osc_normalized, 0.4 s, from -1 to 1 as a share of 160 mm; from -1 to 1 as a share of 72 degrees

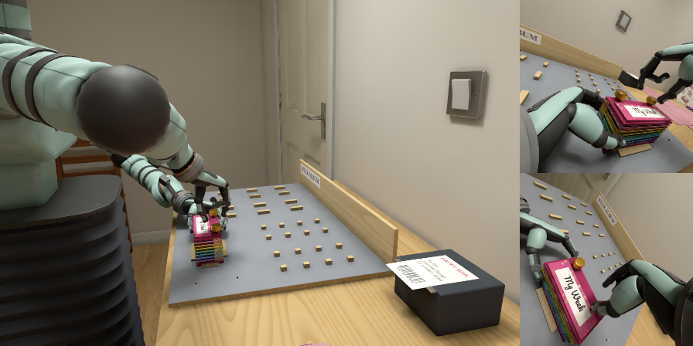R 372 -153 108, 0 0 -100, 96 29 0, 19, tips 13 18 105, 13 61 105, 6 36 62. L 363 -73 45, -11 -93 -34, -99 11 0, 51, tips 13 -6 105, 18 -70 105, 4 -70 105. Base. Camera 271 -861 392, 27 92 -27, 96 -29 -4

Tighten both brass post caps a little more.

[-0.014, -0.120, -0.060, 0.002, -0.001, 0.011, 0.52, 0.000, 0.000, 0.000, 0.000, 0.000, 0.000, 0.000, 0.000, 0.000, 0.000, -0.002, 0.000, 0.000, 0.000, 0.000, 0.09, 0.000, 0.000, 0.000, 0.000, 0.000, 0.000, 0.000, 0.000, 0.000, 0.000, 0.000, 0.000]
